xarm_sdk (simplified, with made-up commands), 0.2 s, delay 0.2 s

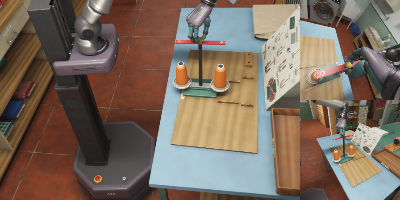R 530 -95 297, 0 0 -100, -76 -65 0, 21, tips 16 28 124, 24 64 125, 6 64 125, -10 43 56, -22 42 50. Base. Camera 465 -1248 1186, -10 68 -73, 99 3 -11
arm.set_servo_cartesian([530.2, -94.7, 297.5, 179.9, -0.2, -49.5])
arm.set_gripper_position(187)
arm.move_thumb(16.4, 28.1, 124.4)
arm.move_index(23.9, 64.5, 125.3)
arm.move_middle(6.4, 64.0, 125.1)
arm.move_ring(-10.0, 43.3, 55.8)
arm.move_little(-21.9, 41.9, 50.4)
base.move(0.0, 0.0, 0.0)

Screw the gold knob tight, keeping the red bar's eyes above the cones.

arm.set_servo_cartesian([529.0, -95.3, 304.0, 180.3, 0.0, -4.6])
arm.set_gripper_position(284)
arm.move_thumb(15.5, 21.8, 124.5)
arm.move_index(24.0, 70.8, 125.2)
arm.move_middle(6.4, 70.9, 125.2)
arm.move_ring(-10.1, 42.4, 57.7)
arm.move_little(-21.7, 40.9, 52.4)
